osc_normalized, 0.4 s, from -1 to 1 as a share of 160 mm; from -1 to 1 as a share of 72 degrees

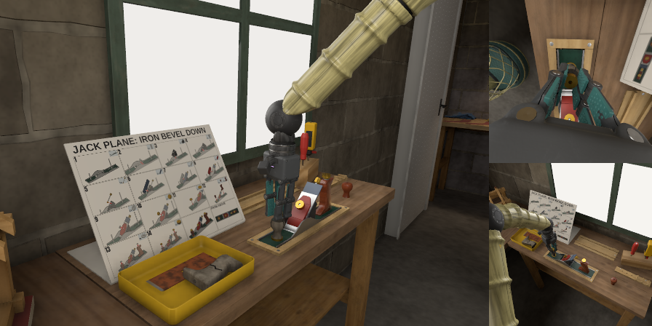R 828 -182 86, 0 -1 -100, 70 -71 1, 20. Base. Camera 772 659 426, 17 -95 -26, -98 -18 3

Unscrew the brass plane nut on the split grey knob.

[-0.005, 0.001, -0.004, 0.002, 0.003, 0.273, 0.78, 0.000, 0.000, 0.000]
